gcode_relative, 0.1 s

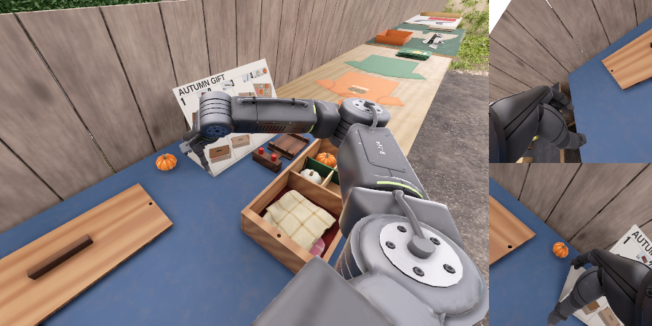R 519 -220 133, 2 0 -100, 100 6 2, 81, tips 13 -9 104, 20 86 105, 5 88 106, -8 34 55, -17 33 50. L 283 458 192, 0 0 -100, -92 -40 0, 44, tips 13 -11 105, 17 -67 105, 3 -68 105, -11 -68 102, -24 -70 92. Base. Head -40 43. Camera 115 -53 505, 56 -47 -68, -64 -76 0

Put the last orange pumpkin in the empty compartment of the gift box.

T1 G91 G1 X16.1 Y8.7 Z-0.9 A0.0 B0.0 C0.0 S80.4
T2 G91 G1 X0.0 Y0.0 Z0.0 A0.0 B0.0 C0.0 S44.6
